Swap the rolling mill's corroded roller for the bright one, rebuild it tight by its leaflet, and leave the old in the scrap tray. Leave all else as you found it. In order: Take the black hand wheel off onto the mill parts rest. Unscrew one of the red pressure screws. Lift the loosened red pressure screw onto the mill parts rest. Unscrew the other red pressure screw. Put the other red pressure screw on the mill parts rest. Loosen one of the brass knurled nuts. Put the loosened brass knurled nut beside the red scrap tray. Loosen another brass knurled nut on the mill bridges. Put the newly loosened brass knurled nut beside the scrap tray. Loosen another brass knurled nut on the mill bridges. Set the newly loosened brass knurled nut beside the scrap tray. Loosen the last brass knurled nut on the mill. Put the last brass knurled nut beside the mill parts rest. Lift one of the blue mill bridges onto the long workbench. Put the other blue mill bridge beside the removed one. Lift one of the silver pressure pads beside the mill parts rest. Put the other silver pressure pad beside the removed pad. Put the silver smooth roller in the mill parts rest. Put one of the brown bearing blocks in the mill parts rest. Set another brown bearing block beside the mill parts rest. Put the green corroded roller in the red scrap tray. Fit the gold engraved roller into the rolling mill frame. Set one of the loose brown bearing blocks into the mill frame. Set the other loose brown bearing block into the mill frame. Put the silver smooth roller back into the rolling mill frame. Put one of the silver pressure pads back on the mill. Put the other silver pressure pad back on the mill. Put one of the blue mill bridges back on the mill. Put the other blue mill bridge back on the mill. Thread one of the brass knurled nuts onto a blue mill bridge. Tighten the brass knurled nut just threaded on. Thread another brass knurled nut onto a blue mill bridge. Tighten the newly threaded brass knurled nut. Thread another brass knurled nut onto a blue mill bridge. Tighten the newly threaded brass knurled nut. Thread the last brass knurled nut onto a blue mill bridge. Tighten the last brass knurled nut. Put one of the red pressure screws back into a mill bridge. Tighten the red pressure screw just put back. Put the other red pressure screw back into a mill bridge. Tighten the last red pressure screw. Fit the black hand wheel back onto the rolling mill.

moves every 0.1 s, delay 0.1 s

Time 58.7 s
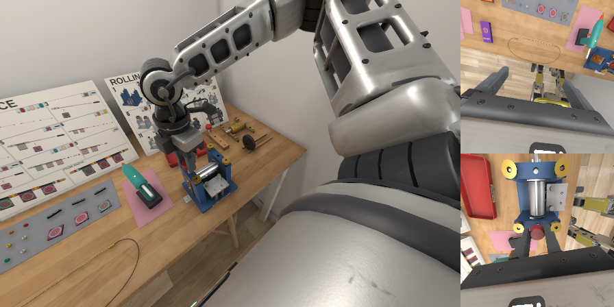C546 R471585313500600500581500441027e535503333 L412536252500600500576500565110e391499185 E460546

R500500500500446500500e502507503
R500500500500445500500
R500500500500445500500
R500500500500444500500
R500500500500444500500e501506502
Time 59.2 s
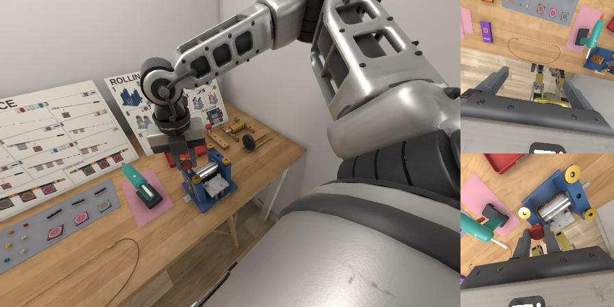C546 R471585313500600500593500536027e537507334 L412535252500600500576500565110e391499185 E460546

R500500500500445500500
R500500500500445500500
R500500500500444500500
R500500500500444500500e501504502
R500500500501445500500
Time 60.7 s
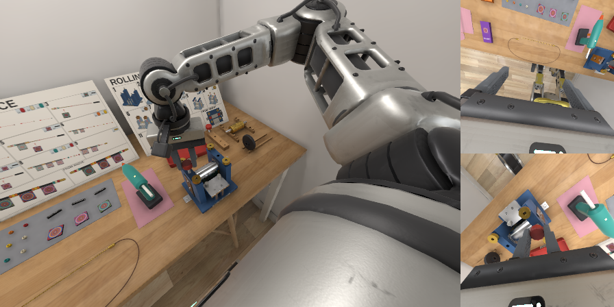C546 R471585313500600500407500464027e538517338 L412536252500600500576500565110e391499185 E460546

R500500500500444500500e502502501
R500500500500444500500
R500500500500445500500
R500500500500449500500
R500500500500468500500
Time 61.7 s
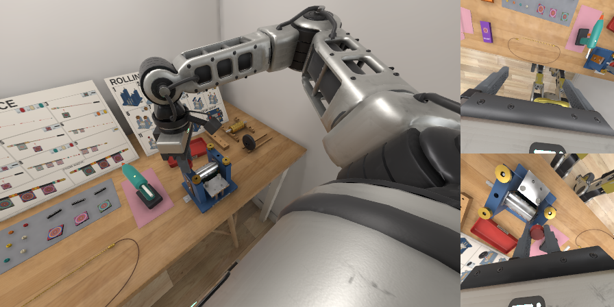C546 R471585313500600500498500400027e538521339 L412535252500600500576500565110e391499185 E460546

R500500500500555500500
R500500500500556500500
R500500500500556500500e500494499
R500500500500555501500
R500499500500555501500
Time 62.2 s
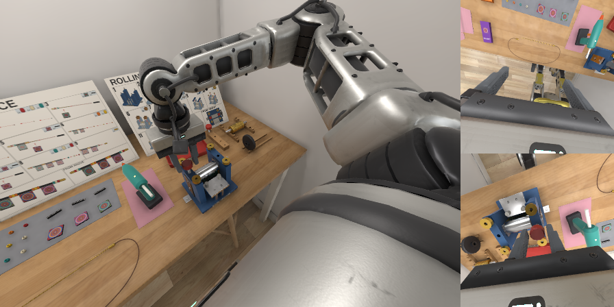C546 R471585313500600500413500450037e538518338 L412536252500600500576500565110e391499185 E460546

R500500500500556500500e499493498
R500500500500556500500
R500499500500555500500
R500500500499555500500
R500500500500555500500e499493498
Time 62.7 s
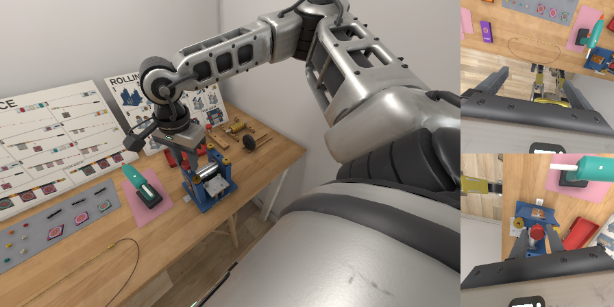C546 R471584313500600500413500549037e538515337 L412535252500600500576500565110e391499185 E460546

R500500500500555500500
R500500500500556500500
R500500500500556500500e499493498
R500500500500555500500
R500500500500555500500
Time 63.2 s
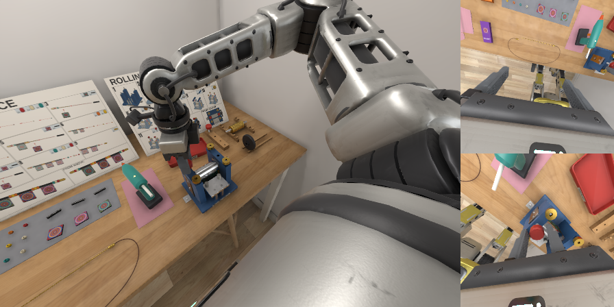C546 R471584313500600500499500600037e537512336 L412535252500600500576500565110e391499185 E460546

R500500500500556500500e498492497
R500500500500556500500
R500500499500555500500
R500500499500555500500
R500500500500555500500e498491496
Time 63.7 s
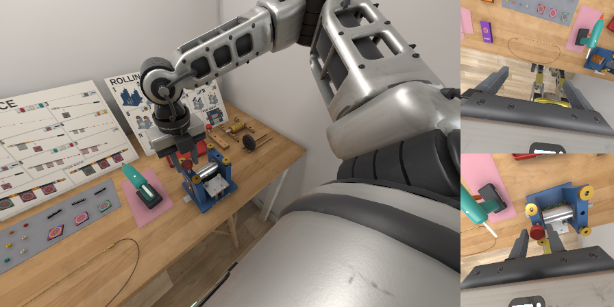C546 R471585313500600500586500551037e537509335 L412536252500600500576500565110e391499185 E460546

R500500500500555500500
R500499500500556500500
R500500500500556500500
R500500500500551500500e497490495
R500500500500532500500
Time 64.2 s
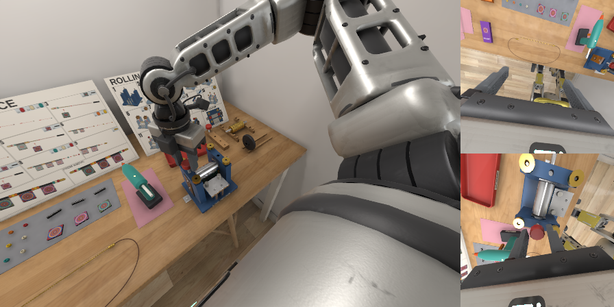C546 R471585313500600500588500452037e536504333 L412535252500600500576500565110e391499185 E460546

R500500500500512500500
hold
hold
R500500500500476500464
R500500500500453500500
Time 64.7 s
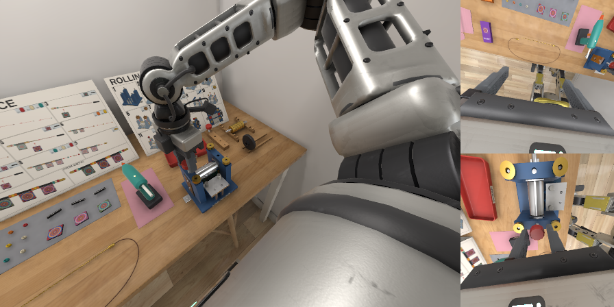C546 R471584313500600500579500439037e535502332 L412535252500600500576500565110e391499185 E460546

R500500500500445500500
R500500500500445500500e501507503
R500500500500445500500
R500500500500444500500
R500500500500444500500
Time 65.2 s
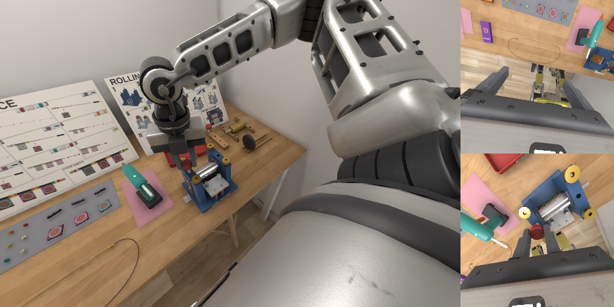C546 R471584313500600500593500536027e537507334 L412535252500600500576500565110e391499185 E460546

R500500500500445500500e500506502
R500500500500445500500
R500500500500444500500
R500500500500444500500
R500500500500445500500e500504501
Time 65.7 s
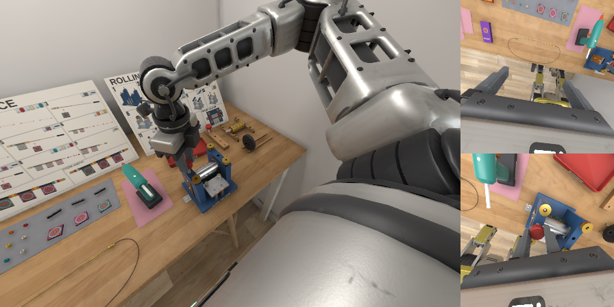C546 R471584313500600500515500599027e537511336 L412535252500600500576500565110e391499185 E460546

R500500500500445500500
R500500500501444500500
R500500500500444500500
R500500500500445500500e500503501
R500500500500445500500
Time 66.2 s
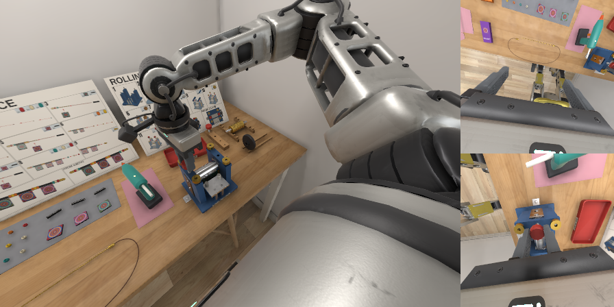C546 R471584313500600500422500563027e538515337 L412535252500600500576500565110e391499185 E460546

R500500500500444500500
R500500500500444500500
R500500500500445500500e501503501
R500500500500445500500
R500500500500444500500
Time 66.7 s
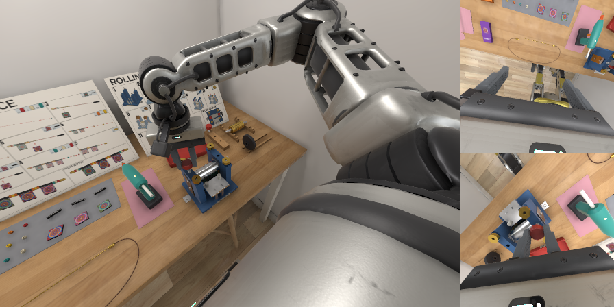C546 R471584313500600500406500465027e538517338 L412535252500600500576500565110e391499185 E460546

R500500500500444500500e501504501
R500500500500445500500
R500500500500445500500
R500500500500448500500e501503501
R500500500500467500500
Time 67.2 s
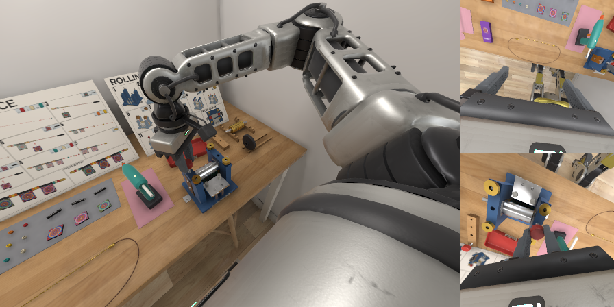C546 R471584313500600500483500401027e538520338 L412535252500600500576500565110e391499185 E460546

hold
hold
R500500500500500500500
R500500500500504500510
R500500500500523500500
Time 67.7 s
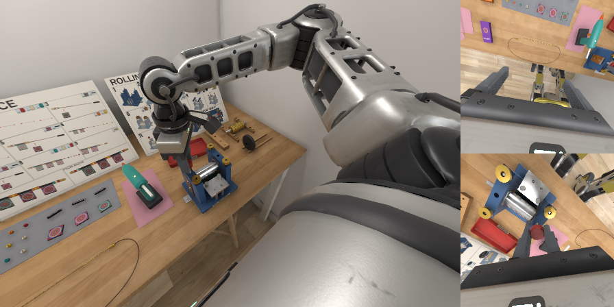C546 R471584313500600500500500400032e538520338 L412536252500600500576500565110e391499185 E460546

R500500500500544500500
R500500500500553500500e500494499
R500500500500555500500
R500500500500556500500
R500500500500556500500e501495499
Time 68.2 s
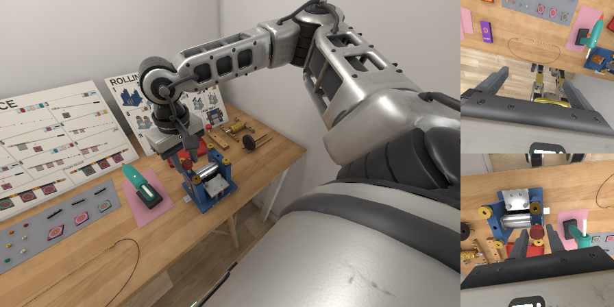C546 R471584313500600500426500433037e538519338 L412536252500600500576500565110e391499185 E460546

R500500500500555501500
R500499500500555501500
R500500500500556500500e500494499
R500500500500556500500
R500500500500555500500
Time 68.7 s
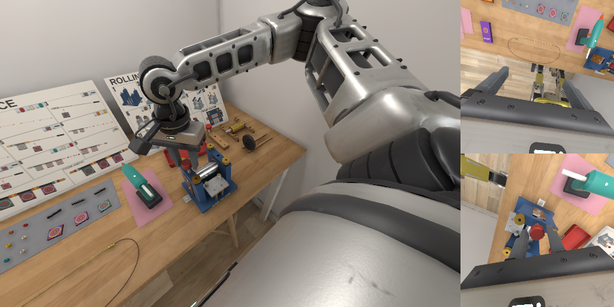C546 R471584313500600500405500531037e538516337 L412535252500600500576500565110e391499185 E460546

R500500499499555500500e499493498
R500500500500555500500
R500500500500555500500
R500500500500556501500
R500500500500556500500e500493498
